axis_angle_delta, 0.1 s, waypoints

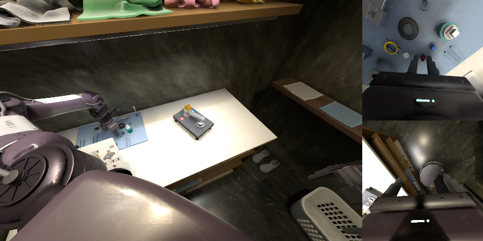R 356 -300 295, 0 0 -100, -87 -50 0, 110. L 305 620 36, 0 0 -100, -9 -100 0, 23. Base. Camera 122 39 688, 56 31 -77, 48 -88 0

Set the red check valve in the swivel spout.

right position: 0.0 0.0 0.0; rotation: -0.15 -0.02 0.99 0.1
left position: -0.1 -0.1 -0.3
base: 0.0 0.0 0.0
